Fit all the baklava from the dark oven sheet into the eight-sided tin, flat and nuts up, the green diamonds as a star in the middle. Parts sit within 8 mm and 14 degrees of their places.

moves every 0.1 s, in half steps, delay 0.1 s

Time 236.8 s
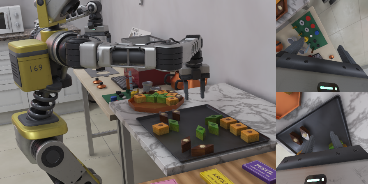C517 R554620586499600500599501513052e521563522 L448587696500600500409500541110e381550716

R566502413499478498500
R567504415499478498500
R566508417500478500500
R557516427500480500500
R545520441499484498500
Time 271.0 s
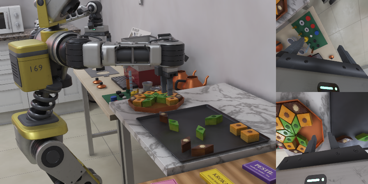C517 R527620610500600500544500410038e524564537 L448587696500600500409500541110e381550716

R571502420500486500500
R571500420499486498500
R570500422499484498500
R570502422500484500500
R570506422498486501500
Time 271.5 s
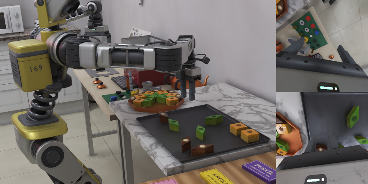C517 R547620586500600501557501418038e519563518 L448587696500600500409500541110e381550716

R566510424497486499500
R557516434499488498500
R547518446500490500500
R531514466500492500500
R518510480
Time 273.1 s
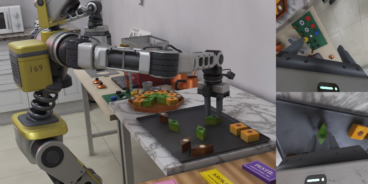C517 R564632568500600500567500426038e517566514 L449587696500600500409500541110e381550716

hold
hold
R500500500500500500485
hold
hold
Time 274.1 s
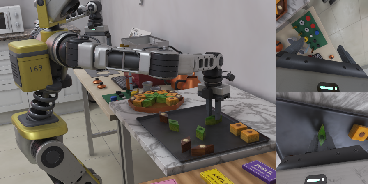C517 R564633568500600500567500426025e517566514 L448587696500600500409500541110e381550716

R498462501
R496452506
R482452520500502500500
R466460538500504500500
R449472560500508500500
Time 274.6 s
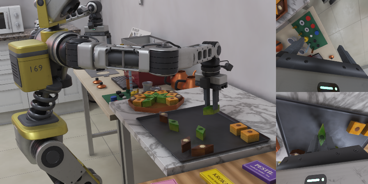C517 R561623570500600500566500425025e517564513 L449587696500600500409500541110e381550716

R439482572500512500500
R433492579501514502500
R431496580501516502500
R429500580500516500500
R431500580500516500500e518498555
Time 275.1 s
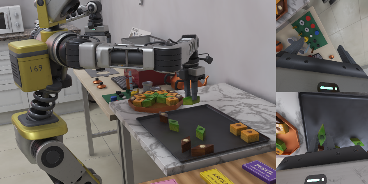C517 R545619590500600500557500418025e520563520 L448587696500600500409500541110e381550716

R431500580501516502500e517494558
R431500580501516502500e515500563
R430500578500516500500
R431500580500516500500
R429502580500516500500
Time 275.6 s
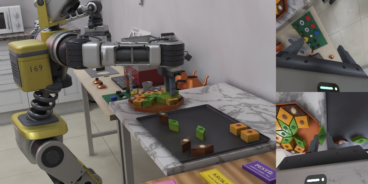C517 R524620613500600500543500410025e525564541 L448587696500600500409500541110e381550716

R431502580500518500500
R432504577501518502500
R433506575501516502500
R443510566500512500500
R455514553502510499500
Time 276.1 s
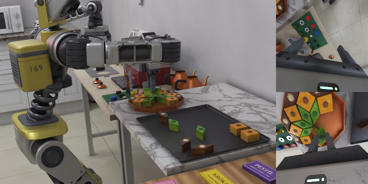C517 R508621632500600500531500405025e524565559 L448587696500600500409500541110e381550716

R469512536502508499500
R480508521500506500500
R491504510
hold
R500500500
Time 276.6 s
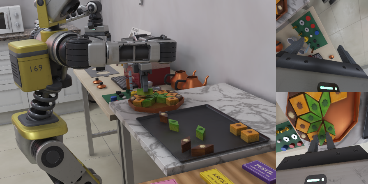C517 R502623639500600500525500403025e521567569 L449587696500600500409500541110e381550716

hold
R500502500
R500508500
R500516500
R500522500502502499500
R500524500
R500524500500496500500
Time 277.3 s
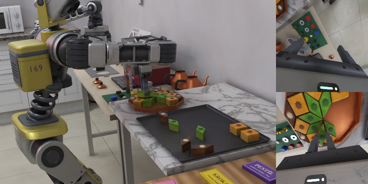C517 R502627639500600501525500403025e521569569 L448587696500600500409500541110e381550716

R500520500500490500500
R501514502500490500500
R502510499500494500500
hold
R500502500
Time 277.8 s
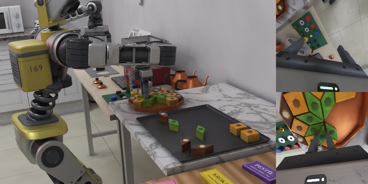C517 R502631639500600500530500405025e521571569 L448587696500600500409500541110e381550716

hold
hold
R500500500500500500514
hold
hold
hold
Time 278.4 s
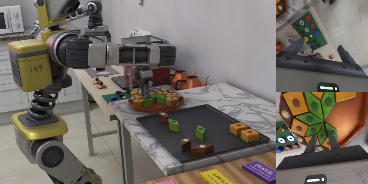C517 R502631639500600500531500405039e521571569 L448587696500600500409500541110e381550716

hold
hold
R499488498
R501476493
R506464478
R511456457500498500500
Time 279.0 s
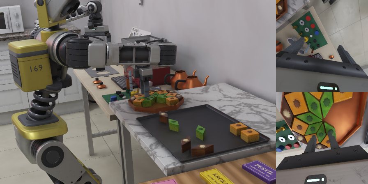C517 R502628638500600500531500405039e521570569 L448587696500600500409500541110e381550716

R518462426500494500500
R524474404500490500500
R526486393498490501500e510486392
R525494391498490501500e501488390
R525500391498488501500e493492380
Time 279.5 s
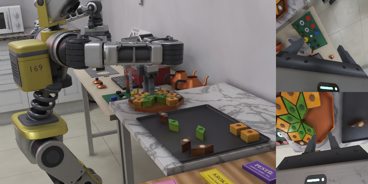C517 R507620615500600500537500407039e525565548 L449587696500600500409500541110e381550716

R527502390500488500500e481494383
R527500390500490500500
R527500390498490501500
R527502390498488501500
R527500392498488501500
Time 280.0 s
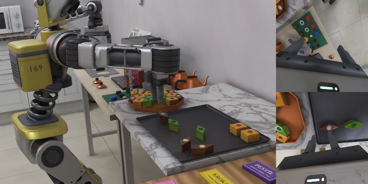C517 R515620583500600501547501412039e516563511 L449587696500600500409500541110e381550716

R527500390500490500500
R525500391500490500500
R525500391498490501500
R527500390498488501500
R527502390500488500500
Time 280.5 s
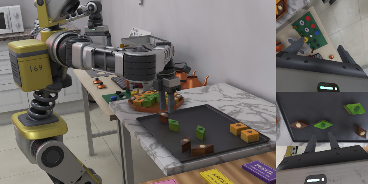C517 R521620557500600501555501416039e500561491 L448587696500600500409500541110e381550716

R527502390499490498500
R527504392499490498500
R526510394498488501500e435496468
R523516407498490501500e450500477
R519518423500492500500e464500486
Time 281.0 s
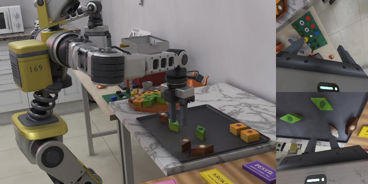C517 R528622528500600501563501422039e479558478 L448587696500600500409500541110e381551716

R513514447499494498500
R507512469
R503506486498498501500
hold
hold
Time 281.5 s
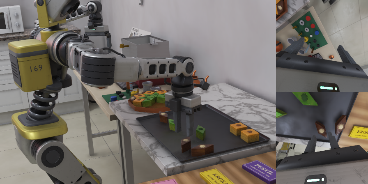C517 R531625518500600500566500425039e473558476 L448587696500600500409500541110e381550716

hold
R498512501
R498524501
R501532502
R501534502
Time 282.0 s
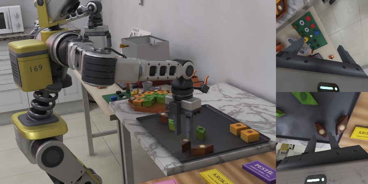C517 R530628518500600500566500425039e474558476 L448587696500600500409500541110e381550716

R500530500
R500520500
hold
R500502500
hold
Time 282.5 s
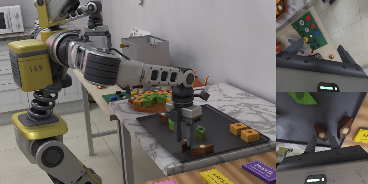C517 R530634518500600500566500425039e476558477 L448587696500600500409500541110e381550716

hold
R500500500500500500485
hold
hold
hold
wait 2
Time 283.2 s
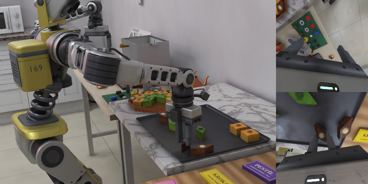C517 R530634518500600500566500425026e476558477 L448587696500600500409500541110e381550716

hold
R500490500
R500478500
R499462503
R496452510
R489452532500496500500
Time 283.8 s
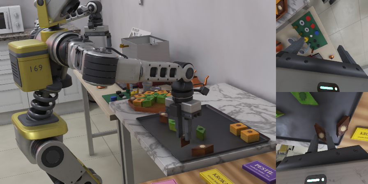C517 R530628519500600500566500425026e475558476 L448587696500600500409500541110e381550716

R481462555500490500500
R473474578500480500500
R468484593500472500500
R464492599500466500500
R464498599500464500500
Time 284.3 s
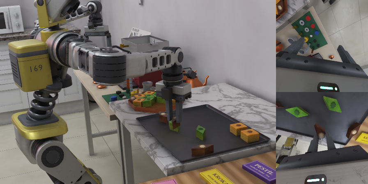C517 R524620537500600500577500437026e480558478 L448587696500600500409500541110e381550716

R465500600500462500500
R465500600500462500500
R464500599501462502500e581510562
R466500598503464501500e579506572
R467500600502464499500e578502581
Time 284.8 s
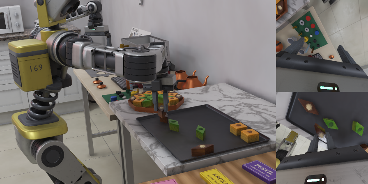C517 R514620563500600500594500467026e500561491 L449587696500600500409500541110e381550716

R465500600500462500500e575510595
R464498599500462500500e567510602
R464500599501464502500e558506606
R465500600503462501500
R467500600502462499500
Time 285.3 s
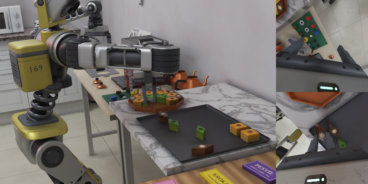C517 R505620590500600500600500501026e519563516 L448587696500600500409500541110e381550716

R466504598500464500500
R465508594500464500500
R469512584500468500500
R476514568502474499500
R484512545502482499500
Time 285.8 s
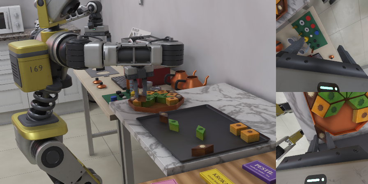C517 R497622614500600499595500532026e525565546 L448587696500600500409500541110e381551716

R492508527503488501500
R496504512
hold
hold
hold
R500510500
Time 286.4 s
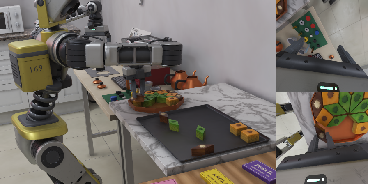C517 R495623619500600501592500539026e525567553 L448587696500600500409500541110e381551716

R502520499
R502528499
R500530500
R498530501497506499500
R496526501500510500500
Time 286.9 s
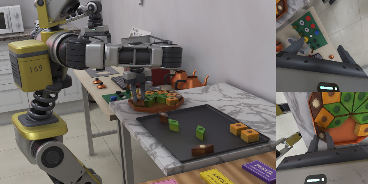C517 R495629619500600501592500539026e524569553 L448587696500600500409500541110e381551716

R496520501500508500500
R497514499500504500500
R500506500500502500500
hold
hold
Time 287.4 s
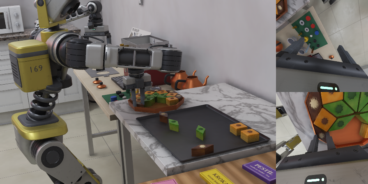C517 R494633619500600500594500534026e524572554 L448587696500600500409500541110e381551716

R500500500500500500510
hold
hold
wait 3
R500488500
R501476497
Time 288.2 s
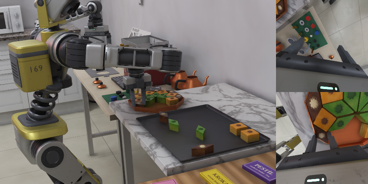C517 R494633619500600500594500534036e524572554 L448587696500600500409500541110e381551716

R506460489
R516450476
R533452452e505464442
R548464427500498500500
R557478412500496500500
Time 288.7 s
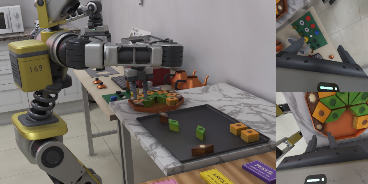C517 R498623614500600500594500534036e525566547 L448587696500600500409500541110e381550716

R561490406
R563496405500496500500
R563500405
R561500406497496499500
R563500405497496499500
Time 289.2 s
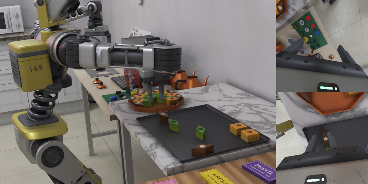C517 R516620587500600501593500537036e517563512 L448587696500600500409500541110e381550716

R563500405
R563500405500498500500
R563500405500496500500
R563502405
R561506406497496499500
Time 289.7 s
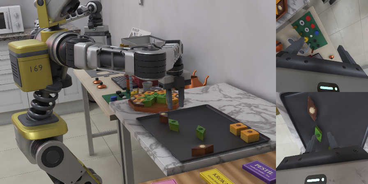C517 R531620564500600501592500539036e506562496 L448587696500600500409500541110e381550716

R560508409497496499500
R554514420500496500500
R544518433
R529518454499498498500
R517512474
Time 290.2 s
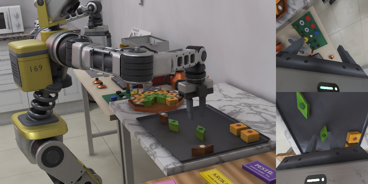C517 R545623542500600501591500542036e497561489 L448587696500600500409500541110e381550716

R508506488
hold
hold
hold
R500514500500500500503
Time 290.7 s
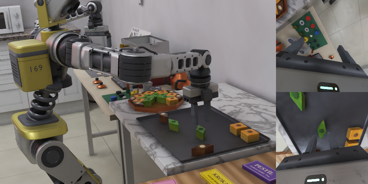C517 R548625538501600500591499542036e496561488 L448587696500600500409500541110e381550716

R500528500
R500538500
R501538502
R500532500
R500522500
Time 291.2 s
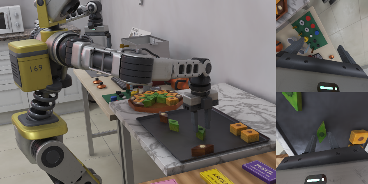C517 R548633539500600500591500542039e497562489 L448587696500600500409500541110e381550716

R500510500
R500504500
hold
hold
R500500500500500500485
hold
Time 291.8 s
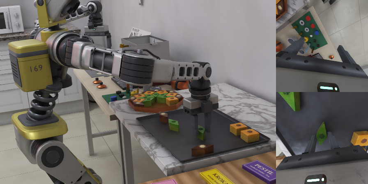C517 R548635538500600500591500542039e498563489 L448587696500600500409500541110e381550716

hold
hold
hold
hold
hold
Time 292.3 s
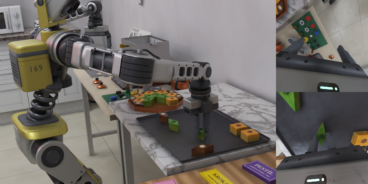C517 R548635538500600500591500542026e498563489 L448587696500600500409500541110e381550716

R500488500
R501474502
R500458504
R494450513
R485452536
R474462564e525494518
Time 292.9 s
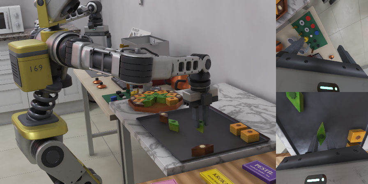C517 R547626540501600500591499542025e498562489 L448587696500600500409500541110e381550716

R467476589501502502500e539496532
R461486600501506502500e546500544
R458494605500506500500e551500553
R457498606500506500500e554500564
R457500608500506500500e552506570
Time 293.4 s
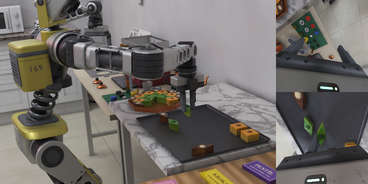C517 R539621562500600500592500540025e507561498 L448587696500600500409500541110e381550716

R457500608e551508579
R459500607500504500500e548508586
R458502605500506500500e543504590
R457500606501506502500
R457500608503506501500
